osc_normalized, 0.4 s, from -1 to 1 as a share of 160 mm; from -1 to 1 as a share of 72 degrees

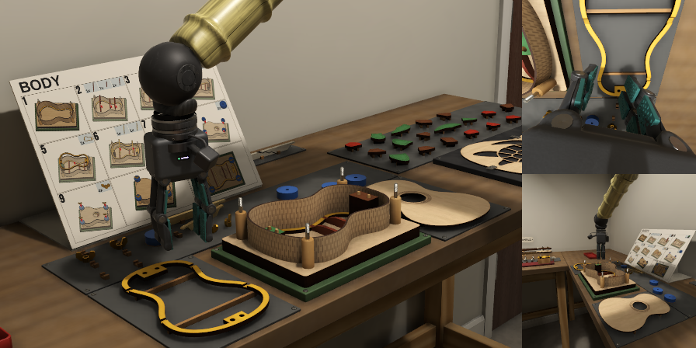R 685 105 967, -1 0 -100, 51 86 0, 48. Base. Camera -67 938 1437, 56 -76 -33, -81 -58 -4

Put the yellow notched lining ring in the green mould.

[0.122, 0.159, -0.179, 0.002, 0.006, 0.205, 0.15, 0.000, 0.000, 0.000]
